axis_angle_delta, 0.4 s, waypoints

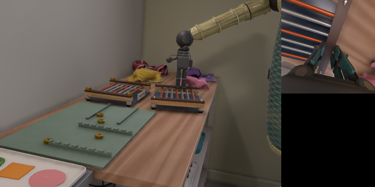R 640 -501 64, 0 0 -100, 39 -92 0, 26. Base. Camera 148 862 366, 45 -86 -24, -88 -48 5

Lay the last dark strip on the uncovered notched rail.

position: -0.5 -0.2 -0.1; rotation: -0.26 0.79 0.56 0.5; gripper: 1.5
